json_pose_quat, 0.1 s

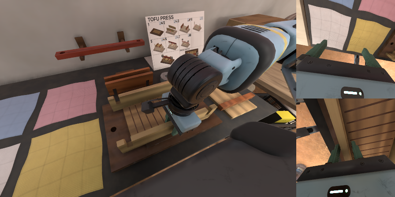R 339 -160 79, 1 0 -100, 100 0 1, 36. L 433 394 243, 0 0 -100, 0 -100 0, 110. Base. Head -22 50. Camera 228 -29 409, 60 -24 -77, -37 -93 0
{"right": {"position": [0.339, -0.160, 0.079], "rotation": [0.001, 0.707, 0.707, 0.005], "gripper": 0.036}, "left": {"position": [0.433, 0.394, 0.243], "rotation": [0.000, 1.000, 0.000, 0.000], "gripper": 0.110}, "base": [0.000, 0.000, 0.000], "head": [-0.383, 0.873]}

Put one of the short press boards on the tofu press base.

{"right": {"position": [0.339, -0.160, 0.102], "rotation": [0.001, 0.707, 0.707, 0.004]}}
